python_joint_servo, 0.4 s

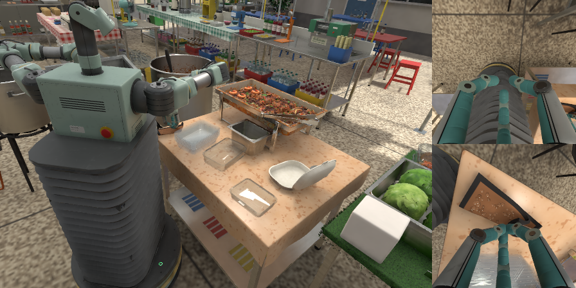R joints 92 32 -113 122 -135 91 -64, 422 -146 745, 13 -9 -99, 65 -75 16, 0, tips 0 -2 146, 5 6 145, -8 3 146. L joints 103 60 -100 126 -118 105 17, 390 280 870, 0 0 -100, 97 -26 0, 22, tips 0 19 147, 16 -10 146, -16 -10 147. Torso joints 252. Camera -740 -488 1449, 82 7 -56, 12 -99 5
right.servo_j([1.612, 0.551, -1.980, 2.130, -2.357, 1.582, -1.113])
right.gripper.move(0.000)
right.move_thumb(0.000, -0.002, 0.146)
right.move_index(0.005, 0.006, 0.145)
right.move_middle(-0.008, 0.003, 0.146)
left.servo_j([1.801, 1.052, -1.750, 2.206, -2.052, 1.839, 0.299])
left.gripper.move(0.022)
left.move_thumb(0.000, 0.019, 0.147)
left.move_index(0.016, -0.010, 0.146)
left.move_middle(-0.016, -0.010, 0.147)
torso.move(0.252)

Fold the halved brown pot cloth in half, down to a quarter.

right.servo_j([1.656, 0.574, -2.029, 2.008, -2.294, 1.593, -1.257])
right.gripper.move(0.023)
right.move_thumb(0.000, 0.018, 0.132)
right.move_index(-0.018, -0.010, 0.127)
right.move_middle(0.018, -0.010, 0.127)
